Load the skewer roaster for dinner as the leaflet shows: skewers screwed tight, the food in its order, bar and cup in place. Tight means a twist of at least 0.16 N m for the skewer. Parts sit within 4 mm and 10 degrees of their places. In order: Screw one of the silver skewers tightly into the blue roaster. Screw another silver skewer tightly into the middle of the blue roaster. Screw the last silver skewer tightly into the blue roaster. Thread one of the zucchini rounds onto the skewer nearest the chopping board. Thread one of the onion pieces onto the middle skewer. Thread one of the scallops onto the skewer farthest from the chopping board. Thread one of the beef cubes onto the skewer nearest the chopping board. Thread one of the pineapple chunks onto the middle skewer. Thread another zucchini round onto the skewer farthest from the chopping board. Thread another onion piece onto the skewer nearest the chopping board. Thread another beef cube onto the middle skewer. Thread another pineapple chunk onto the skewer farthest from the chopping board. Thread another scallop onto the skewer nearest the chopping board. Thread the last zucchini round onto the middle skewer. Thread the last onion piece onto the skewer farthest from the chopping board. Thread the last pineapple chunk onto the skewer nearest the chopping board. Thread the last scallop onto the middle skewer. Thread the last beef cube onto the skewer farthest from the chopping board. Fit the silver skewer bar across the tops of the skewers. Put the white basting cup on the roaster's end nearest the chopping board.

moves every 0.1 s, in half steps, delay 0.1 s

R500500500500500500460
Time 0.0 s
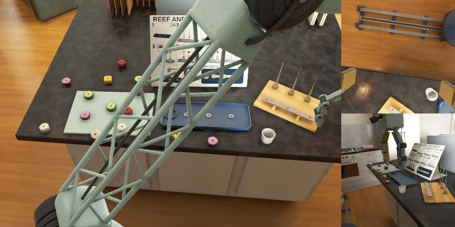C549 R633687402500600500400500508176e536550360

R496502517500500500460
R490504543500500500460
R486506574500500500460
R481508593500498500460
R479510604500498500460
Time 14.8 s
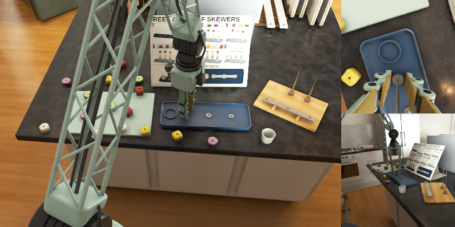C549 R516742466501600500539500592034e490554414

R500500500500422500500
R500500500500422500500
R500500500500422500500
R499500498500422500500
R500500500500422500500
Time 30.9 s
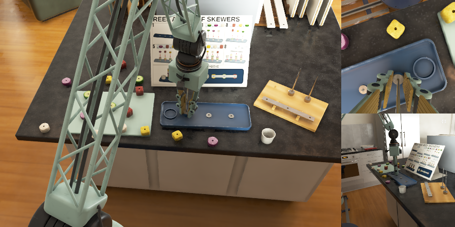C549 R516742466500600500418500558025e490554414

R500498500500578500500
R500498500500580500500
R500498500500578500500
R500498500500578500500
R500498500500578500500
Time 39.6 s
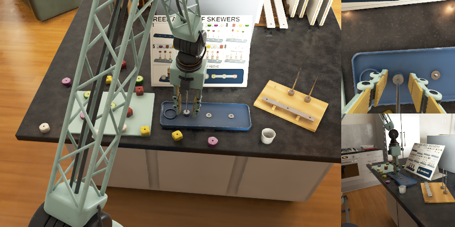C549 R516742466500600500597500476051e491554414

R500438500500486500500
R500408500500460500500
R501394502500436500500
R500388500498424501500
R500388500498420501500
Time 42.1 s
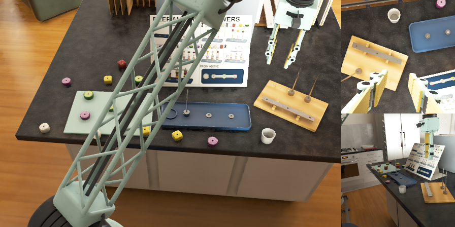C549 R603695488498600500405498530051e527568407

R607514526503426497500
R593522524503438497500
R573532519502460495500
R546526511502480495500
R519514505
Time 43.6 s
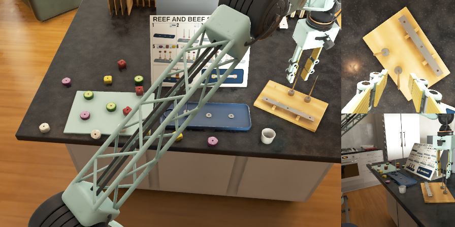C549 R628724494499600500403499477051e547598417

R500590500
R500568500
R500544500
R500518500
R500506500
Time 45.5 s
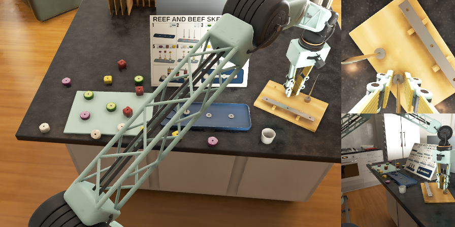C549 R628742494500600500403500477026e550606420

R477426492500474500500
R454426485500452500500
R426448475498438501500
R406478468498434501500
R396502466496432502500
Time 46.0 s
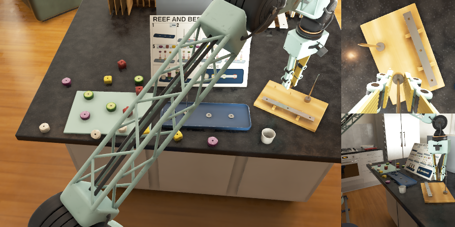C549 R621728492501600501411502454026e542590416

R394502465497432503500
R395504467497432503500
R396504464495432504500
R396504464495432504500
R396506464497430503500
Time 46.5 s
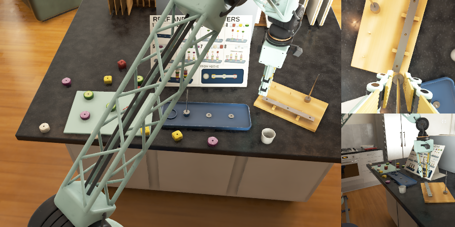C549 R594728483502600502455502410026e527572411

R396506464497430503500
R394504465497432503500
R396504466497432503500
R396506466497432503500
R396508466495432504500
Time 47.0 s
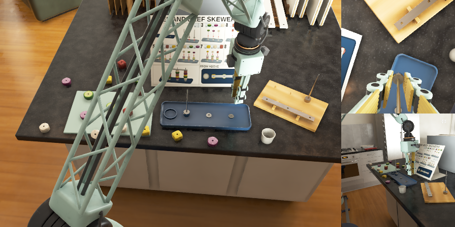C549 R563729473502600502524501403026e512559407

R399508467497434503500
R417512473497448503500
R441514479497468503500
R470512491498484505500
R490506498
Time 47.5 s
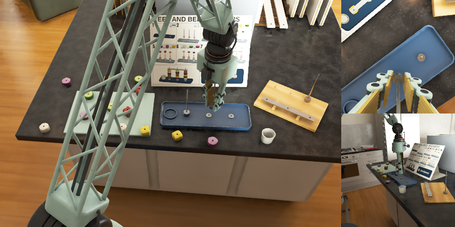C549 R540732465502600501569499427026e500552406

hold
hold
hold
hold
R500518500
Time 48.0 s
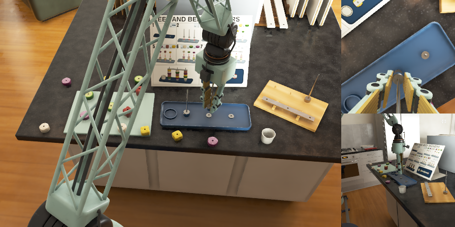C549 R538733465500600501570500429026e501553406

R499534498
R500536500
R500522500
R499514498
R499514498
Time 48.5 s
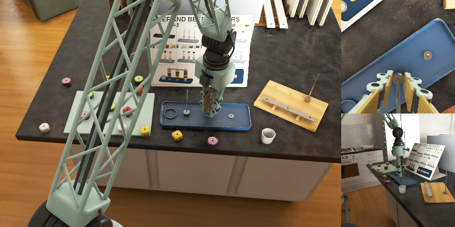C549 R538739465500600500570500429026e503556409

hold
R500502500
hold
hold
R500504500
R500508500500506500500
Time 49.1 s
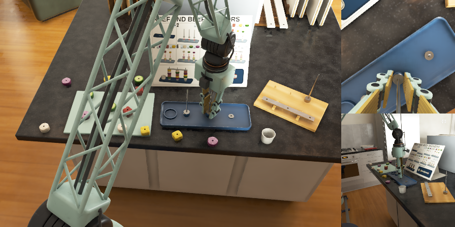C549 R538741464500600501570500429026e504557410

R500506500500532500500
R500502500498562501500
R500502500500576500500
R500502500500580500500
R500502500500580500500
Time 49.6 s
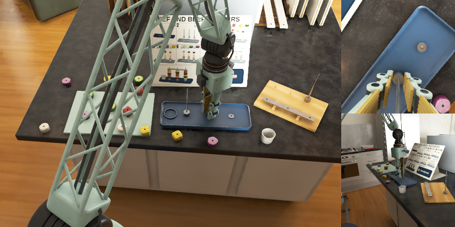C549 R538742465500600500539500408026e504558411

R500502500500580500500
R500502500500580500500
R500502500500580500500
R500502500500578500500
R500502500500578500500
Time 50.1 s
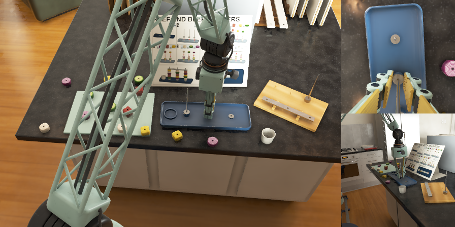C549 R538742465501600500467500406026e503558411

R500502500500580500500
R500502500501580502500
R500502500500578500500
R502502499500578500500
R500502500500580500500
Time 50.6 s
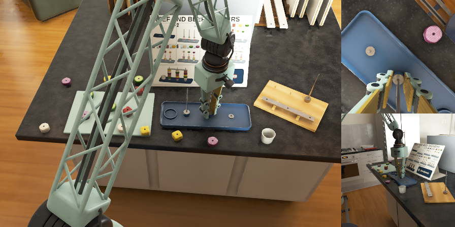C549 R538742465500600500416500446026e504558411

R502502499502578499500
R500502500500578500500
R500502500500578500500
R500502500500578500500
R502502499500578500500
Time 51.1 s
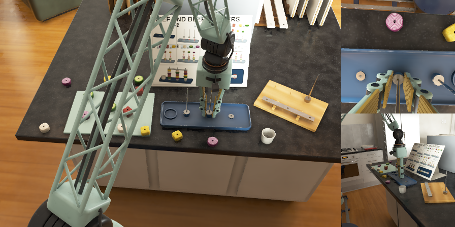C549 R539742465501600500403501523026e504558411

R502502499500580500500
R500502500500578500500
R500502500502578499500
R500502500500578500500
R502502499500580500500
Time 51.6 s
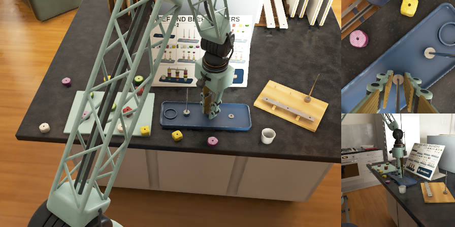C549 R539742465501600500443500582026e504558411

R500502500500578500500
R500502500501578502500
R500502500500578500500
R500500500500578500500
R500500500500580500500
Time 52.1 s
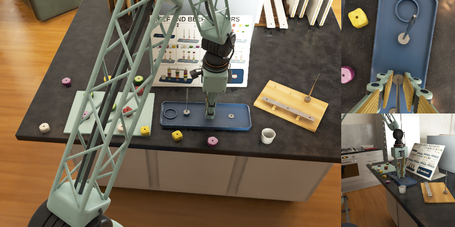C549 R539742465500600500513500599026e504558411

R500500500501578502500
R500500500502578499500
R500500500499580498500
R500500500500578500500
R500500500503578501500
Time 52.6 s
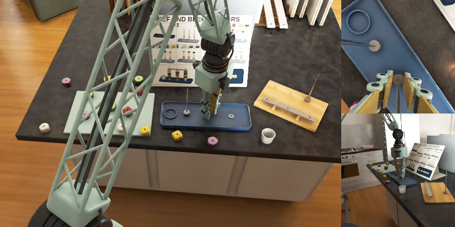C549 R539742464501600500571500570026e504558412

R500500500503580501500
R500500500497580499500
R500500500497578499500
R500500500502578499500
R500500500504574500500
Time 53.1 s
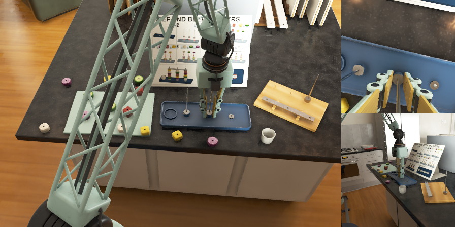C549 R538742464500600498600500497026e504558412

R500500500500546500500
R500500500498516501500
R500500500500502500500
hold
hold
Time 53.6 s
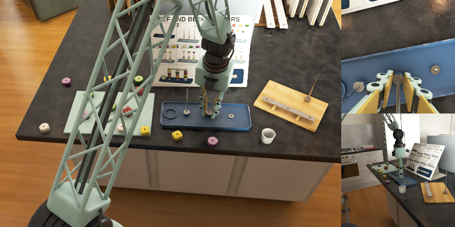C549 R538742464500600499593500463026e504558411

R500500500498500501510
R500500500500500500508
hold
R500500500500500500500
hold
